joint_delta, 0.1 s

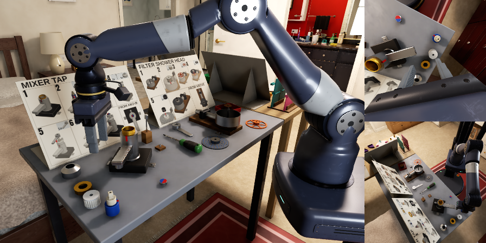R joints -9 53 47 0 80 6, 653 98 972, 0 0 -100, -5 100 0, 55. Torso joints 480. Base. Camera 384 623 1271, 10 -91 -40, -99 -11 1

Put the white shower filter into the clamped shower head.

R471559437500505504500 B500500500
